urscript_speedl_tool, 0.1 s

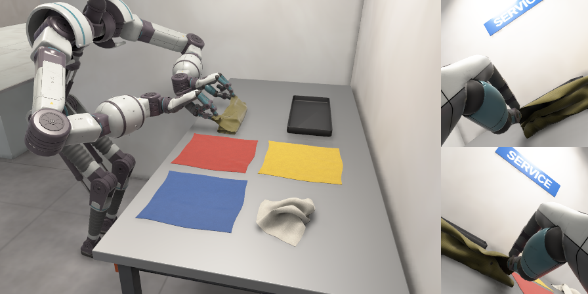R -33 515 1333, 80 56 -22, 54 -83 -15, 0, tips 21 50 152, 25 68 154, 9 56 78. L 43 515 1578, 79 56 -24, -54 83 16, 0, tips 20 -52 151, 25 -69 154, 9 -55 78. Base. Camera 1435, 0 44 90, 100 0 0

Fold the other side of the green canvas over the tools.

speedl(in_tool([-0.002, 0.002, -0.006, -0.22, 0.06, -0.01]), a=5) # right
rq_move(255) # right
set_thumb([0.000, 0.000, 0.000]) # right
set_index([0.000, 0.000, 0.000]) # right
set_middle([0.000, 0.000, 0.000]) # right
speedl(in_tool([-0.001, -0.004, -0.002, 0.27, -0.07, -0.04]), a=5) # left
rq_move(255) # left
set_thumb([0.000, 0.000, 0.000]) # left
set_index([0.000, 0.000, 0.000]) # left
set_middle([0.000, 0.000, 0.000]) # left
set_base([0.000, 0.000, 0.00])
